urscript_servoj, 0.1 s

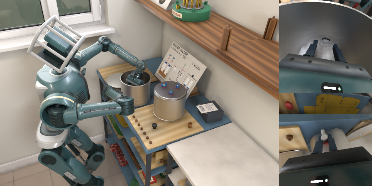R joints 90 -5 -110 107 -138 55 -88, 347 192 51, 38 53 -76, -68 71 15, 19. L joints 97 55 -113 93 -52 81 -107, 395 238 69, -42 -39 -82, -70 71 2, 51. Torso joints 382. Base. Camera 340 -1174 1108, 7 81 -59, 100 -9 0
servoj([1.5754, -0.0801, -1.9244, 1.8681, -2.4171, 0.9612, -1.5295]) # right
rq_move(212) # right
servoj([1.6860, 0.9662, -1.9767, 1.6238, -0.9097, 1.4180, -1.8701]) # left
rq_move(137) # left
set_torso([0.382])
set_base([0.000, 0.000, 0.0000])

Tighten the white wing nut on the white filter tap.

rq_move(255) # right
servoj([1.7037, 0.9725, -1.9778, 1.6419, -0.9412, 1.4081, -1.8515]) # left
set_base([0.000, 0.000, -0.0001])
